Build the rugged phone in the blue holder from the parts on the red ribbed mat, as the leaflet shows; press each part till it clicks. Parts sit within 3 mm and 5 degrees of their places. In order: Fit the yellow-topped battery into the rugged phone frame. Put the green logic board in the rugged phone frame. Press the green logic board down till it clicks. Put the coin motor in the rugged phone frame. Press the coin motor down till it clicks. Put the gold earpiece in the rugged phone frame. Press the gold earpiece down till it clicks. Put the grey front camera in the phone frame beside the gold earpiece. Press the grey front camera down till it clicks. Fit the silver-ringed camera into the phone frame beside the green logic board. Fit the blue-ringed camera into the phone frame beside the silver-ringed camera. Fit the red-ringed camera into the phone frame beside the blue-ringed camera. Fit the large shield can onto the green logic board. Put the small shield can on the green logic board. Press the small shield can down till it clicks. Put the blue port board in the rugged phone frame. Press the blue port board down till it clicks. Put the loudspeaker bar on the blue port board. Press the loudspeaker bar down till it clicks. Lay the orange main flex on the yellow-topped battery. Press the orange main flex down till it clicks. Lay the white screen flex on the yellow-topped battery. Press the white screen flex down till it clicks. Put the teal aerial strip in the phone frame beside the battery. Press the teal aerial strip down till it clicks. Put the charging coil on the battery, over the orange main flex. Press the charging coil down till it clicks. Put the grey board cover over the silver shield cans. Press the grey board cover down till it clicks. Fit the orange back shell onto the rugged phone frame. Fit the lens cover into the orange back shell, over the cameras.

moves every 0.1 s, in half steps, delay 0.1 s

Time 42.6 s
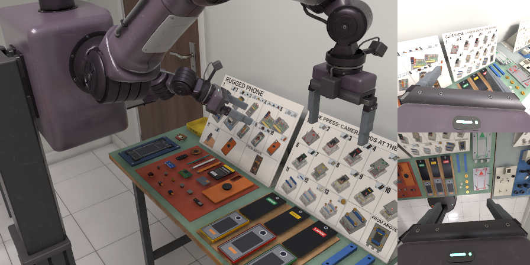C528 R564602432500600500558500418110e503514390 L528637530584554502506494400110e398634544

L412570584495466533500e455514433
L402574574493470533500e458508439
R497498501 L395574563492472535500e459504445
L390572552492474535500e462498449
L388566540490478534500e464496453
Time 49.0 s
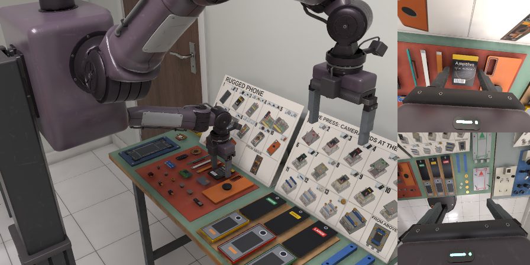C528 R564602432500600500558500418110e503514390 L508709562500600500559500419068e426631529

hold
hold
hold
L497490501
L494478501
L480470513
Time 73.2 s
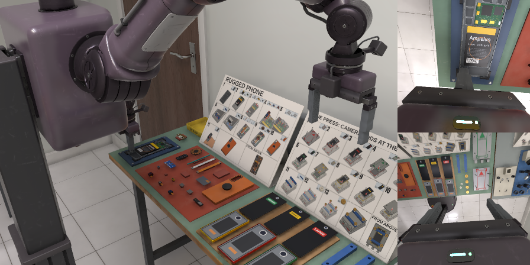C528 R564602433500600500558500418110e503514390 L419706606500600500558500419000e393639521

L541492448500502500500
L556496432
L565498423498502499500
L567500419
L568500418500502500500
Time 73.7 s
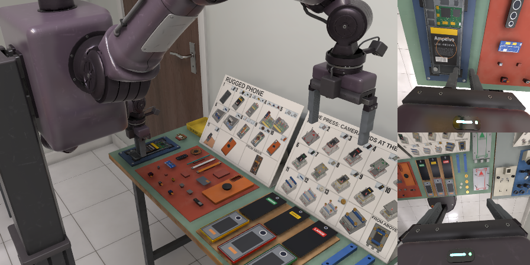C528 R564602432500600500558500418110e503514390 L433704590500600500557500418026e390638512

L567500419
L567500419499502497500
L568500418498504499500
L567500419
L561500425
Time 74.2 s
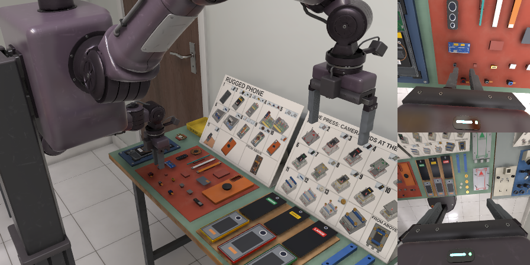C528 R564602432500600500558500418110e503514390 L453704567500600500555500417026e384637509

L554500435501502498500
L538500453
L519500474
L507498490498500499500
L501498498
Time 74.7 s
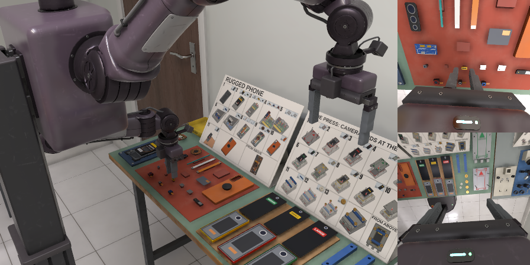C528 R564602432500600500558500418110e503514390 L464704554500600501555501416026e383638513

hold
hold
hold
L497510501498496499500
L499518502498492499500
L500518500500494500500
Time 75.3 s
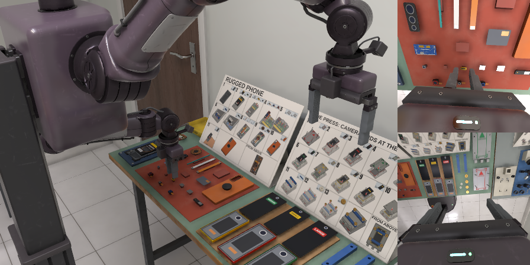C528 R564602432500600500558500418110e503514390 L465705554500600500556500417026e384638513

L500514500
L497512501500498500500
L497506501
L497502501
hold
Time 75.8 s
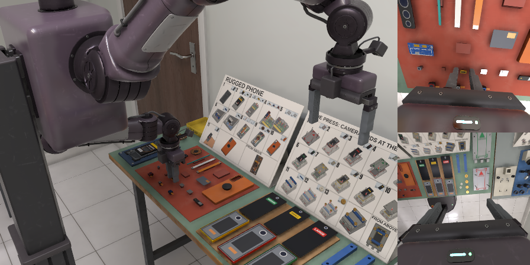C528 R564602432500600500558500418110e503514390 L465709554500600500558500419026e385638513

L497500501500500500482
hold
hold
hold
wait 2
L498494499
